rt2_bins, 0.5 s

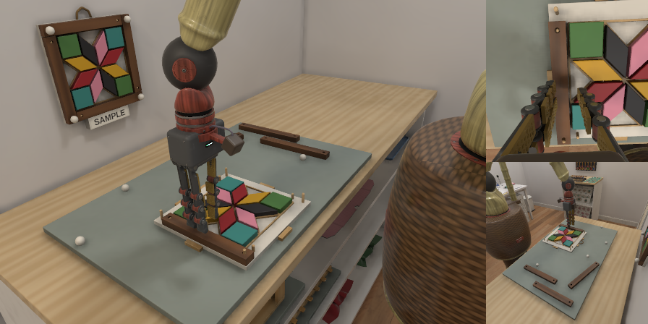R 445 303 80, 1 0 -100, 7 -100 0, 31. Base. Camera 17 668 477, 59 -66 -46, -76 -65 -4

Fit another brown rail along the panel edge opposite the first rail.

0 167 36 139 127 129 128 187 128 128 128
